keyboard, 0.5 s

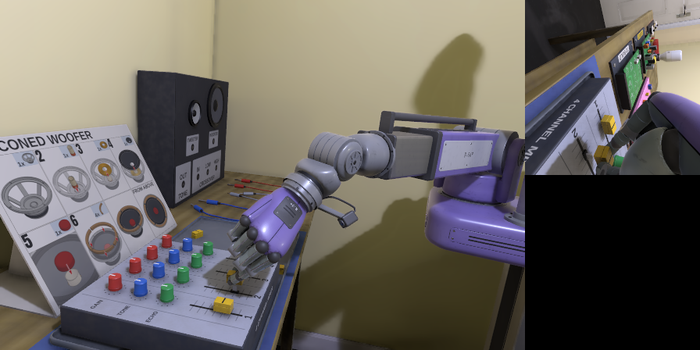R -18 250 462, -62 77 18, -22 5 -97, 0, tips 15 38 121, 16 61 122, 7 33 70, -8 29 64, -17 31 57. Camera 332, 2 22 98, 100 -7 0

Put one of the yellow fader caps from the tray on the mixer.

> f10 w1 k3 e2 j1
